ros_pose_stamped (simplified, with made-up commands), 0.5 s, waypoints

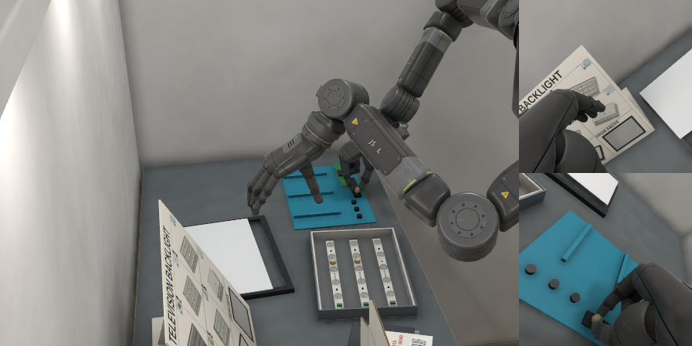R 341 -376 831, 1 0 -100, 100 1 1, 1, tips 15 34 124, 16 56 125, 7 45 63, -10 43 56, -22 42 51. L 553 63 1053, 0 0 -100, -100 0 0, 96, tips 15 12 123, 21 -106 124, 4 -106 125, -13 -107 122, -28 -104 102. Base. Camera 685 1439 1827, -5 -89 -46, -99 9 -5
right_pose: {position: {x: 0.3414, y: -0.3762, z: 0.8309}, orientation: {x: 0.704, y: 0.710, z: 0.003, w: 0.002}}
right_gripper: {position: 0.0010}
right_thumb: {thumb_x: 0.0152, thumb_y: 0.0343, thumb_z: 0.1242}
right_index: {index_x: 0.0160, index_y: 0.0559, index_z: 0.1255}
right_middle: {middle_x: 0.0065, middle_y: 0.0446, middle_z: 0.0630}
right_ring: {ring_x: -0.0102, ring_y: 0.0426, ring_z: 0.0560}
right_little: {little_x: -0.0220, little_y: 0.0416, little_z: 0.0511}
left_pose: {position: {x: 0.5532, y: 0.0635, z: 1.0533}, orientation: {x: -0.707, y: 0.707, z: 0.001, w: 0.000}}
left_gripper: {position: 0.0960}
left_thumb: {thumb_x: 0.0151, thumb_y: 0.0120, thumb_z: 0.1231}
left_index: {index_x: 0.0211, index_y: -0.1056, index_z: 0.1242}
left_middle: {middle_x: 0.0040, middle_y: -0.1062, middle_z: 0.1253}
left_ring: {ring_x: -0.0125, ring_y: -0.1069, ring_z: 0.1215}
left_little: {little_x: -0.0281, little_y: -0.1044, little_z: 0.1022}
base: {forward: 0.0000, left: 0.0000, turn_left: 0.000}

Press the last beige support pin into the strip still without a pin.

right_pose: {position: {x: 0.3417, y: -0.3759, z: 0.8420}, orientation: {x: 0.705, y: 0.709, z: 0.008, w: 0.007}}
right_gripper: {position: 0.0000}
right_thumb: {thumb_x: 0.0167, thumb_y: 0.0427, thumb_z: 0.1222}
right_index: {index_x: 0.0170, index_y: 0.0473, index_z: 0.1224}
right_middle: {middle_x: 0.0065, middle_y: 0.0445, middle_z: 0.0636}
right_ring: {ring_x: -0.0106, ring_y: 0.0423, ring_z: 0.0574}
right_little: {little_x: -0.0210, little_y: 0.0408, little_z: 0.0518}
left_pose: {position: {x: 0.5531, y: 0.0633, z: 1.0533}, orientation: {x: -0.707, y: 0.707, z: 0.001, w: 0.000}}
base: {forward: -0.0002, left: 0.0001, turn_left: -0.001}
